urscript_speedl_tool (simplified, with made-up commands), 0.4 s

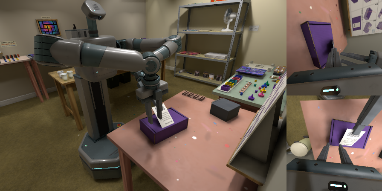R 42 390 541, 9 99 6, 85 -11 52, 40. L 64 386 644, 43 57 -70, 30 -82 -49, 0. Base. Camera 524, -1 45 89, 100 3 0

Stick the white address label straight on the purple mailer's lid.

right: speedl(in_tool([0.015, 0.115, 0.043, 0.19, 0.00, 0.02]), a=5)
right: rq_move(176)
left: speedl(in_tool([0.001, -0.079, 0.021, 0.00, 0.00, 0.00]), a=5)
left: rq_move(255)
set_base([0.000, 0.000, 0.000])
